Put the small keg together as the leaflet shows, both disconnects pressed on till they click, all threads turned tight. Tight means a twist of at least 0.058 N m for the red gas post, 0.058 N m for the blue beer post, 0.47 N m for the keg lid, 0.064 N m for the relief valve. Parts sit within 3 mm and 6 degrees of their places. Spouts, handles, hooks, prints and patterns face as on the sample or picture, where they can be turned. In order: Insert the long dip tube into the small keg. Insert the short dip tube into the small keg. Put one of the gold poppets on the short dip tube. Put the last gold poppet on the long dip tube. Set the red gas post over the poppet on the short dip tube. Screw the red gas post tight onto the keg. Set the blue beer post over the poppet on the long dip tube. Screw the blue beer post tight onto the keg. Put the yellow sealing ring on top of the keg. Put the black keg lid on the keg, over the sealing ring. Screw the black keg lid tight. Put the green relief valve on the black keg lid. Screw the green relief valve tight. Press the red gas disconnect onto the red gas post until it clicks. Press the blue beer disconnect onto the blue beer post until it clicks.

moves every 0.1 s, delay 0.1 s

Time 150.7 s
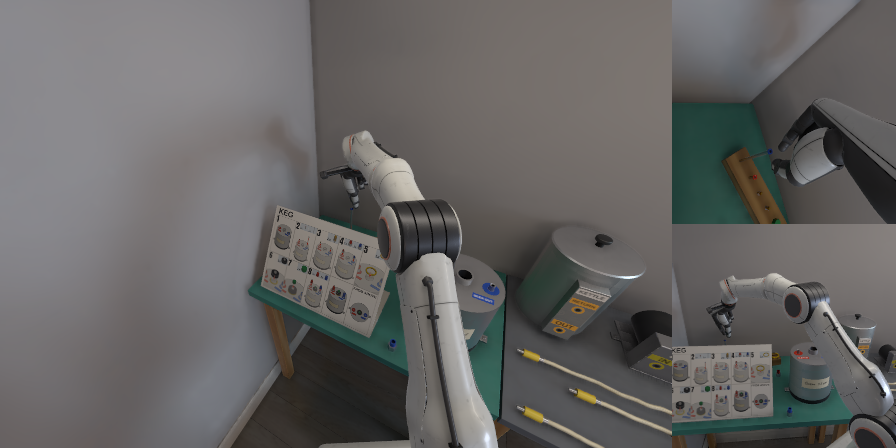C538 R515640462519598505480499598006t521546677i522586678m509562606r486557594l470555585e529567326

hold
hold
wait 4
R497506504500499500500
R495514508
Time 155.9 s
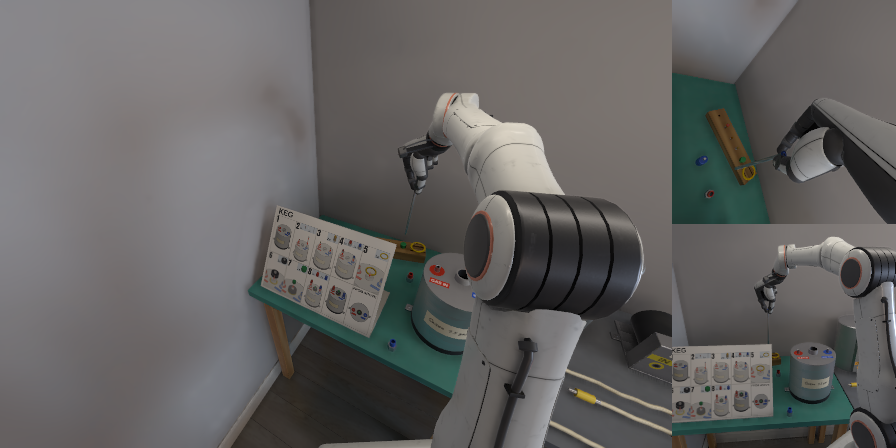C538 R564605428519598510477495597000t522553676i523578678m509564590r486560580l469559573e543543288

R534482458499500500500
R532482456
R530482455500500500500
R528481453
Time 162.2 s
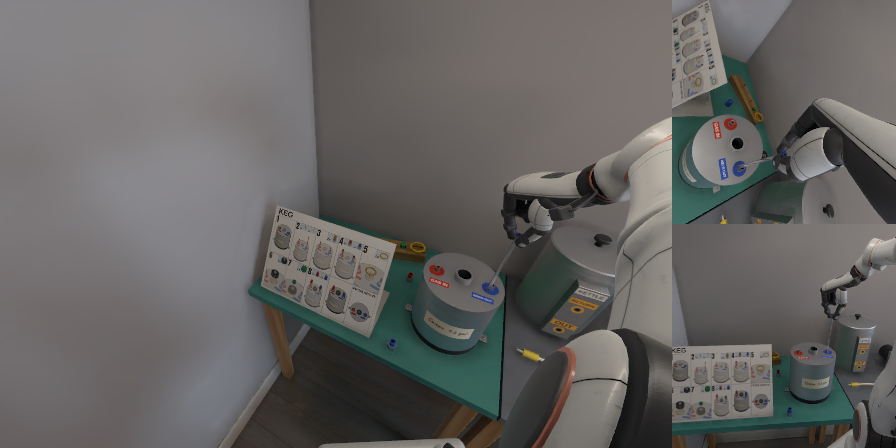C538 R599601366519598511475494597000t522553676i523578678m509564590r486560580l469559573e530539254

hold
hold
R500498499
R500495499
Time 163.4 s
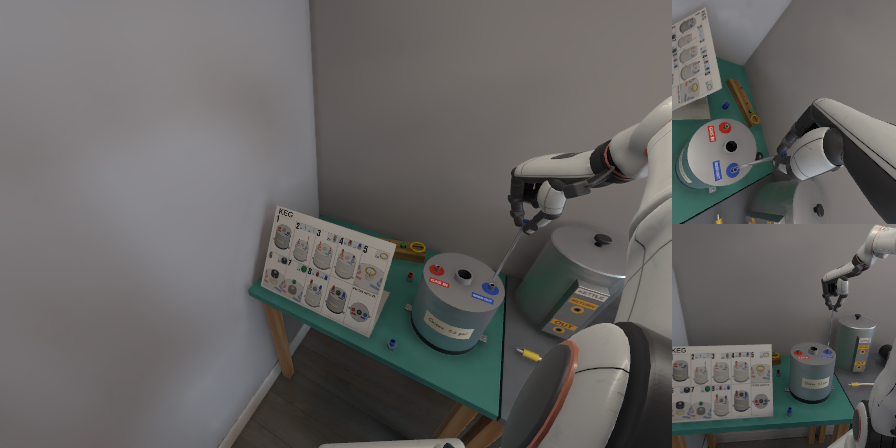C538 R600591366519598511475494597000t522553677i523578678m509564590r486560580l469559573e531539255

R501492502
R501494501
hold
R500499500
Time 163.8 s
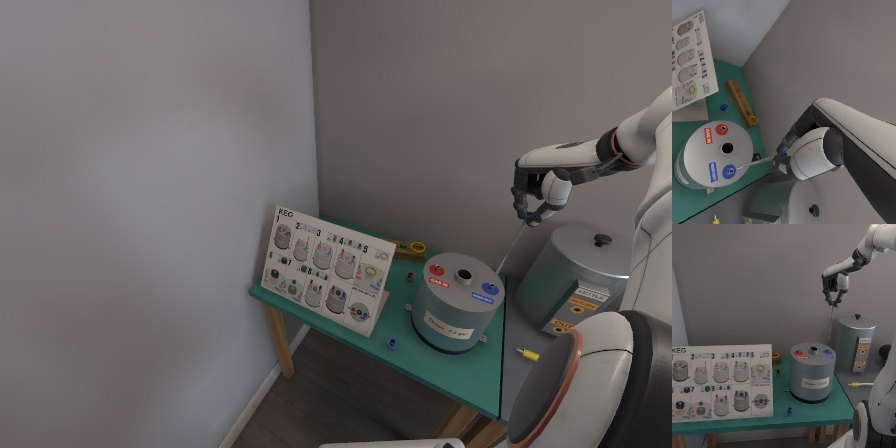C538 R601587367519598511475494597000t522553677i523578678m509564590r486560580l469559573e532538256

hold
hold
hold
hold
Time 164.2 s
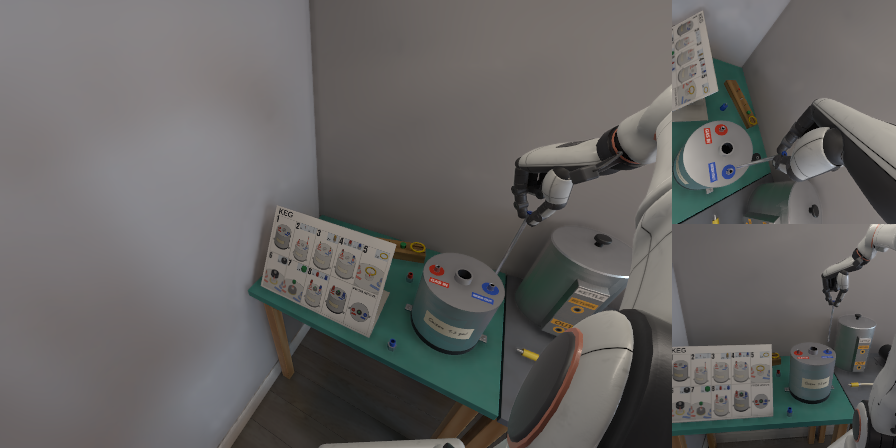C538 R601587367519598511475494597000t522553677i523578678m509564590r486560580l469559573e532539256

hold
R499502499
R499505498500501499500
R498509496501501498500
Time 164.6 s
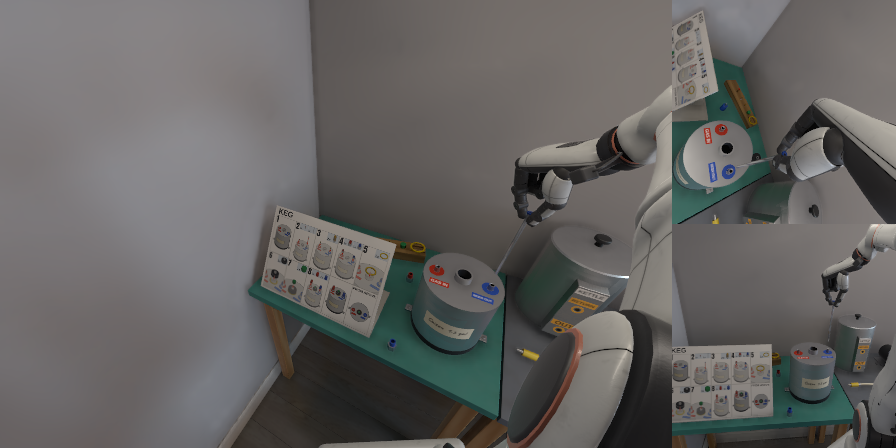C538 R600588367519598511475494597000t522553677i523578678m509564590r486560580l469559573e531539255

R496512495501500498500
R496514496501500498500
R498513497t500507498i501495499
R499508498
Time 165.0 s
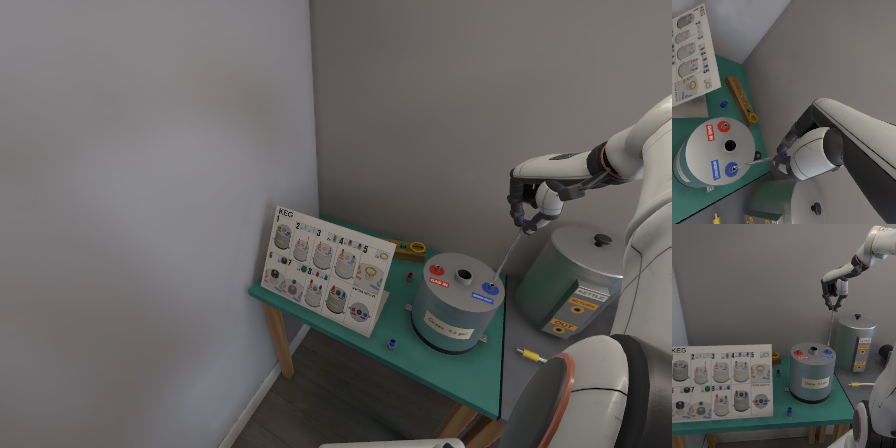C538 R600593366522597512476494597000t522553677i523578678m509564590r486560580l469559573e528539252

R499504499
R500502500
R500501500
hold
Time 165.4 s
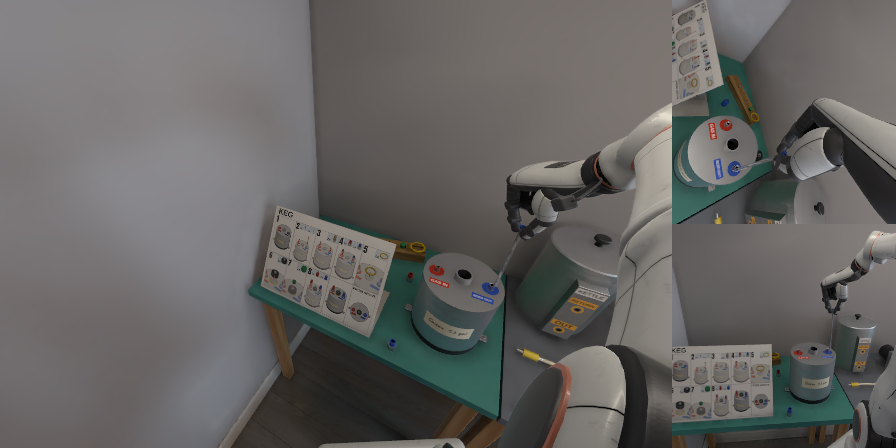C538 R599595365522597512476494597000t521554676i523578678m509564590r486560580l469559573e528539252

hold
hold
hold
hold
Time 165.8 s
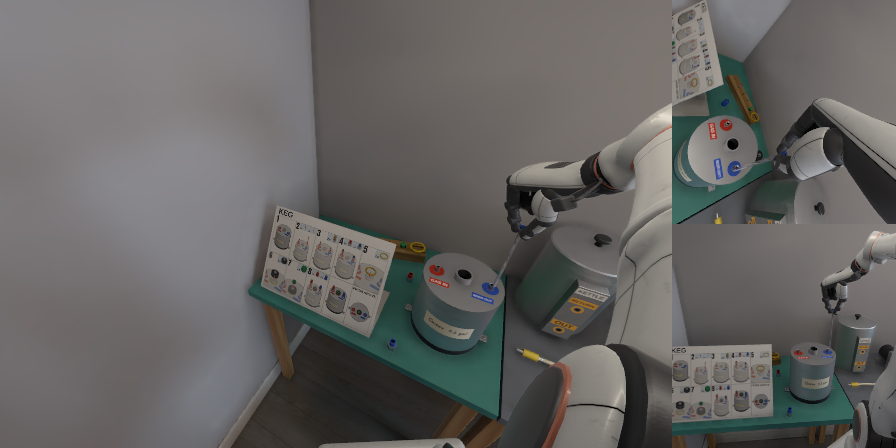C538 R599595365522597512476494597000t521554676i523578678m509564590r486560580l469559573e528539252

R500499499502500500500
R500499498503500500500
R500500498503500501500
R500500499503500501500
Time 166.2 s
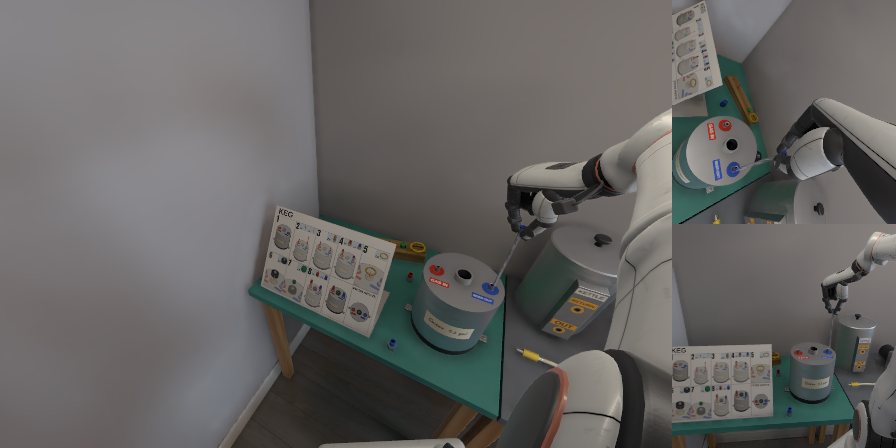C538 R599595365522597514476492597000t521554676i523578678m509564590r486560580l469559573e527539252

R500500499
hold
hold
hold
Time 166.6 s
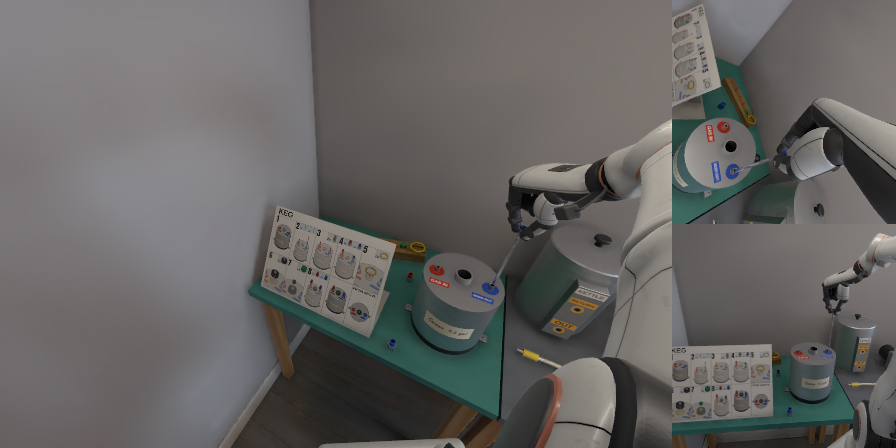C538 R599595365521596516476489596000t521554676i523578678m509564590r486560580l469559573e526539251

hold
hold
hold
hold
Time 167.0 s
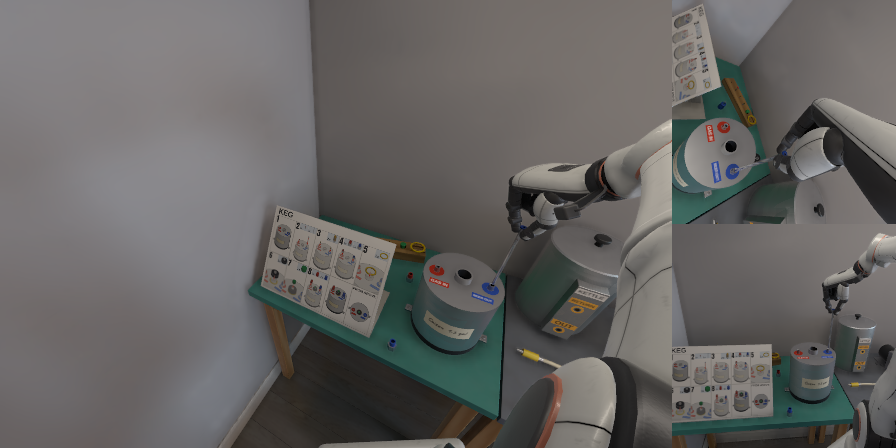C538 R599595365521596516476489596000t521554676i523578678m509564590r486560580l469559573e527539251

hold
hold
hold
hold
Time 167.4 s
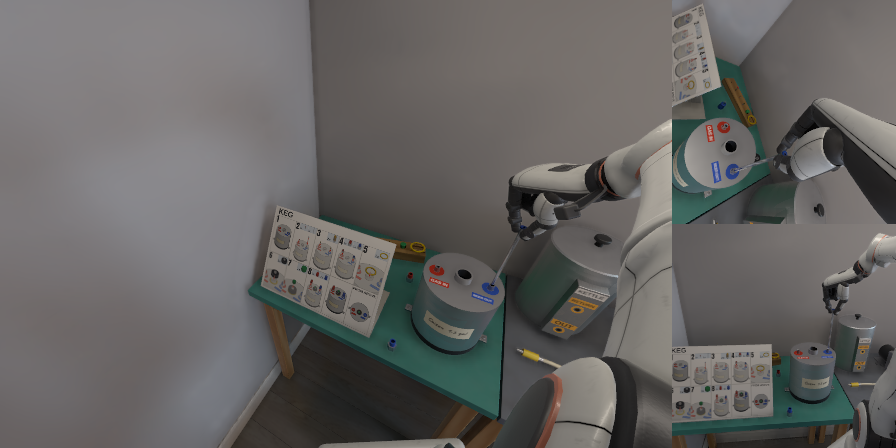C538 R599595365521596516476489596000t521554676i523578678m509564590r486560580l469559573e527539251

hold
R500500500
R501501501
R501502501
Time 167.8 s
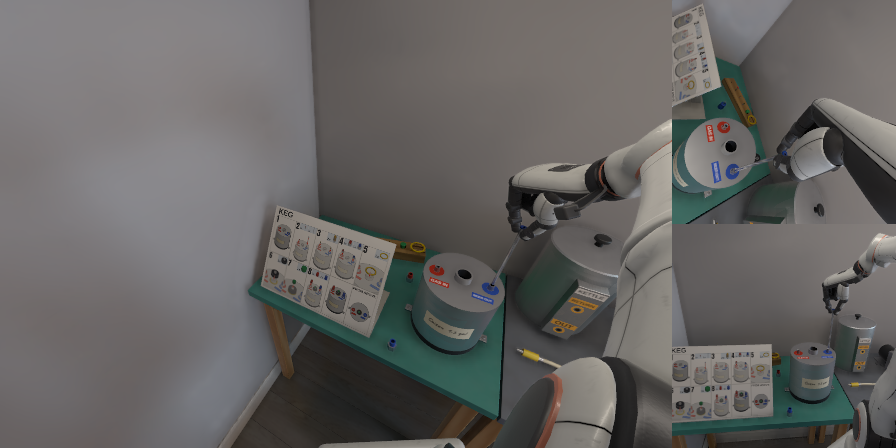C538 R599595365521596516476489596000t521554676i523578678m509564590r486560580l469559573e527539251

R501502501
R500502501
R500503500
R500505499
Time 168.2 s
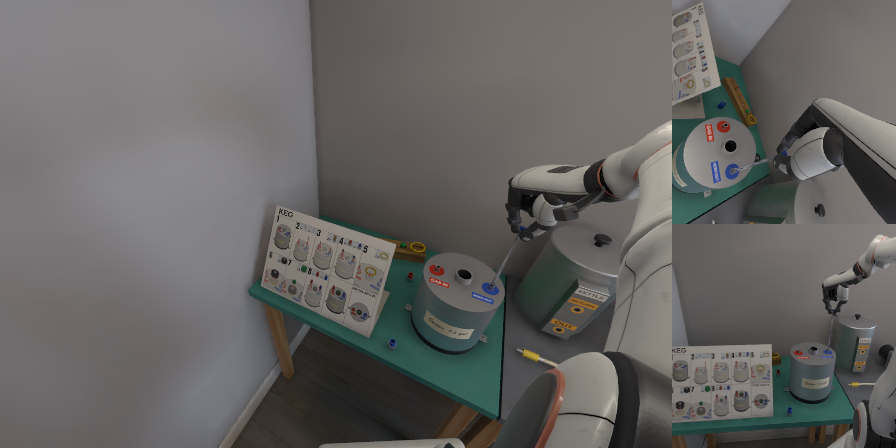C538 R600596366521596516476489596000t521554676i523578678m509564590r486560580l469559573e527539252

R500505499
R500505500t502506498
R500505500
R500506500
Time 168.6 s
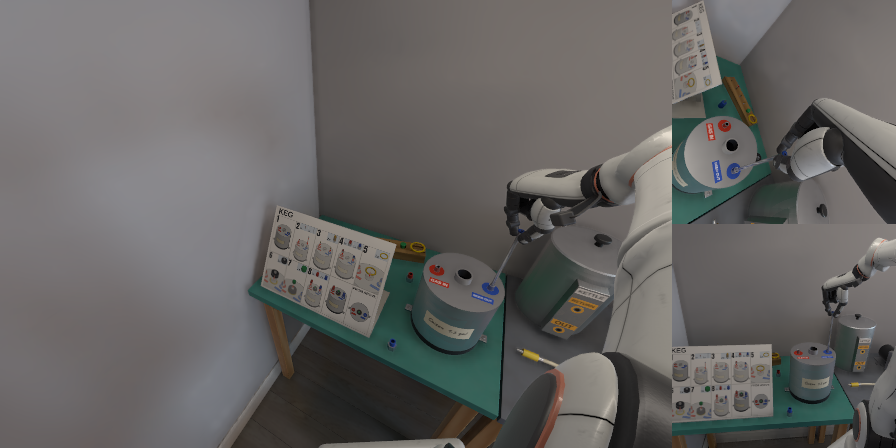C538 R600598366521596516476489596000t521554676i523578678m509564590r486560580l469559573e527539252

R500505500t501504499i500496499m500500501r500500501l500500501
R500505500t501502499i500497499m500499503r500500502l501499502
R499505499m500499504r500499503l501499503
R499504499m500499504r500499503l501499503
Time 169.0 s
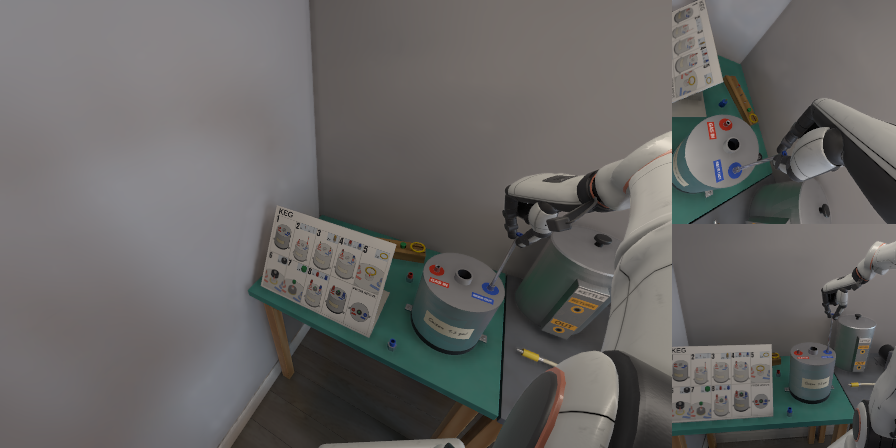C538 R600601366521596516476489596000t522553676i523579679m509563592r486560582l469558574e527539252

Rt500504499m500499503r500499503
hold
hold
R500510500
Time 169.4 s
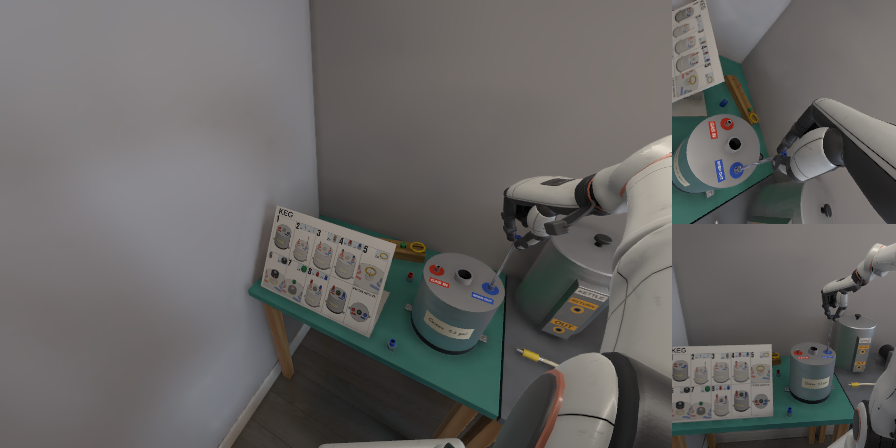C538 R600602366521596516476489596000t522553676i523578678m509562596r486559585l470557577e527539251

R500521500
R500532499i501496499r500500499
R500537499t501505499m500501499
R499541499
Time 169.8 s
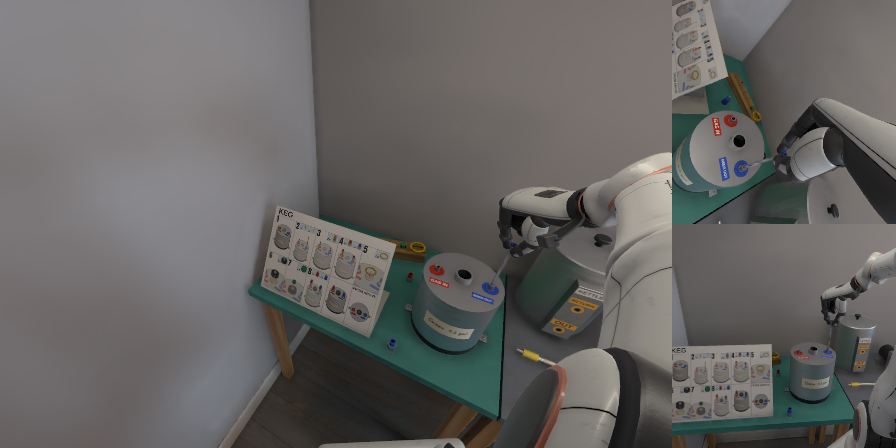C538 R600613366521596516476489596000t522553676i523578679m509562596r486559585l470557577e528539253

R499541499i500495498r499501499l500500499
R499540499t501506499i501493498m500500498r499501498
R500536499t501507498r499501497l500501498
R500528499m500500497l501501498
